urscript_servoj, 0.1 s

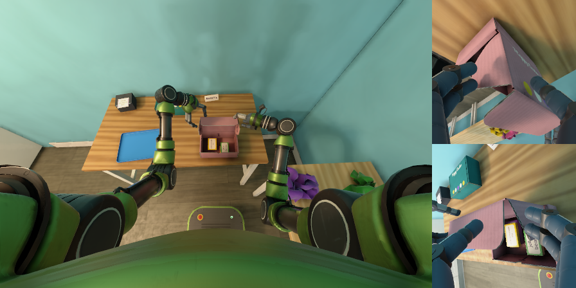R joints 11 3 113 77 -79 95, 582 -128 240, 54 50 -67, -6 -78 -63, 52, tips 0 -35 145, 12 34 146, -12 34 147. L joints -1 23 96 44 -88 152, 610 91 210, -10 -33 -94, 70 -70 17, 66, tips 0 42 145, 12 -41 146, -12 -41 146. Torso joints 640. Base. Head 0 61. Camera 100 0 848, 49 0 -87, 0 -100 0
servoj([0.1963, 0.0550, 1.9753, 1.3450, -1.3777, 1.6635]) # right
rq_move(150) # right
set_thumb([0.000, -0.035, 0.145]) # right
set_index([0.012, 0.034, 0.146]) # right
set_middle([-0.012, 0.034, 0.147]) # right
servoj([-0.0112, 0.4100, 1.6756, 0.7757, -1.5412, 2.6603]) # left
rq_move(122) # left
set_thumb([0.000, 0.042, 0.145]) # left
set_index([0.012, -0.041, 0.146]) # left
set_middle([-0.012, -0.041, 0.146]) # left
set_torso([0.640])
set_base([0.000, 0.000, 0.0000])
set_head([0.0000, 1.0604])

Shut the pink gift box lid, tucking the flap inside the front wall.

servoj([0.1706, 0.0567, 1.9610, 1.3224, -1.3961, 1.6401]) # right
servoj([-0.0200, 0.4154, 1.6609, 0.8008, -1.5476, 2.6296]) # left
rq_move(120) # left
set_base([0.000, 0.000, -0.0001])
set_head([-0.0025, 1.0604])
